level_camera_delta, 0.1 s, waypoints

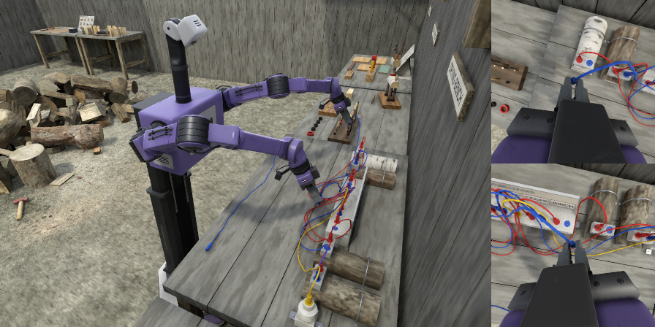R 238 680 842, 47 87 -14, -10 -11 -99, 11. L 511 645 1423, 52 86 -3, -30 15 -94, 11. Base. Camera 883, -1 53 85, 100 2 0

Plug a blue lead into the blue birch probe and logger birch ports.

R541525498507511484489 L531522464483485491489 B500500500
